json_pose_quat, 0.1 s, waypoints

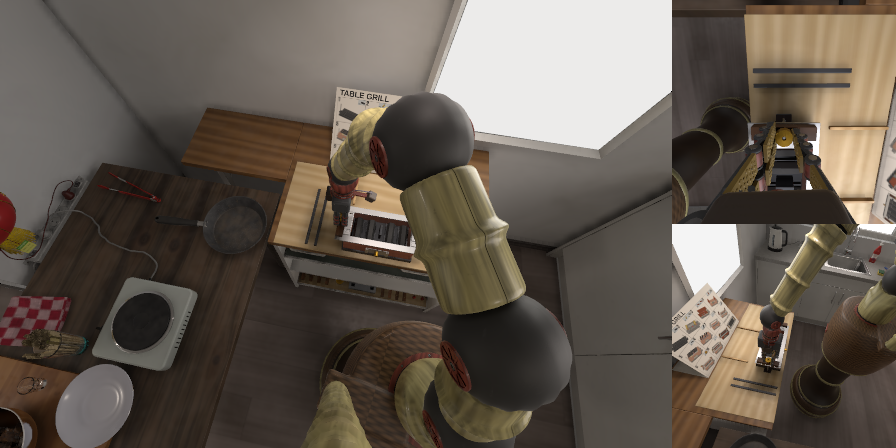R 442 354 140, 0 0 -100, 98 21 0, 25. Base. Camera 34 221 1045, 38 14 -91, 36 -93 0
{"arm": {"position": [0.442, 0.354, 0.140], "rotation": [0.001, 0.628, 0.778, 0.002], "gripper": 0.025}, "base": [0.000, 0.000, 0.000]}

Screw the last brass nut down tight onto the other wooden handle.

{"arm": {"position": [0.441, 0.353, 0.140], "rotation": [0.002, 0.921, 0.390, 0.001], "gripper": 0.000}}
